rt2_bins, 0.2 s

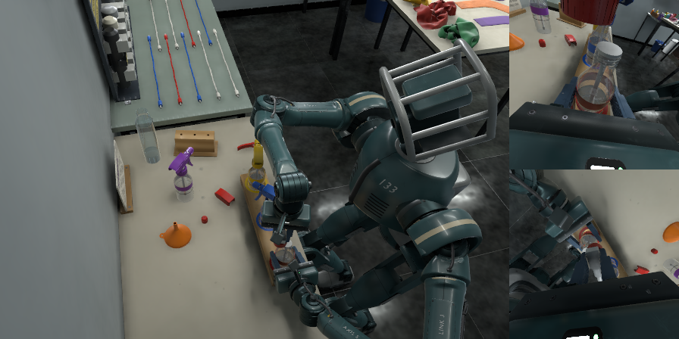R 391 70 220, 0 0 -100, 93 -36 0, 20. L 364 54 77, 0 -93 -37, -100 1 -1, 56. Base. Camera 626 510 1087, -20 -60 -78, -96 27 4

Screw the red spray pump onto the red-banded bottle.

0 128 128 128 128 128 128 255 128 128 128 128 128 128 137 128 128 128
